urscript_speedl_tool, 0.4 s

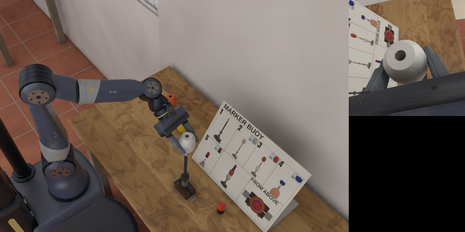R 46 984 704, 57 64 -51, -66 0 -75, 57. Base. Camera 1302, 0 77 64, 100 0 0

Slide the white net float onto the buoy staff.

speedl(in_tool([-0.031, 0.000, 0.027, 0.00, 0.00, 0.00]), a=5)
rq_move(145)
set_base([0.000, 0.000, 0.000])
